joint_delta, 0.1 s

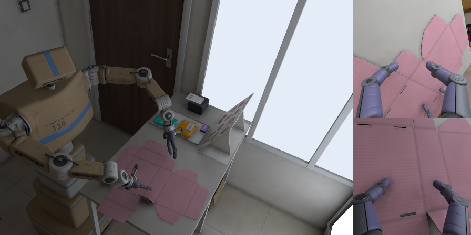R joints 83 2 -90 40 -51 16 132, 556 8 26, 16 59 -79, 99 -7 15, 85, tips 0 -52 146, 0 50 147. L joints 99 31 -111 67 -45 10 -89, 606 244 65, 40 -29 -87, 64 -58 50, 54, tips 0 36 146, 0 -35 147. Torso joints 419. Base. Camera 1019 -741 1297, -29 69 -66, 88 47 10

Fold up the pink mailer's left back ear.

R509456473415484544514503t500499500i500502500 L498498499496502502498501t500500500i500500500 B500500500
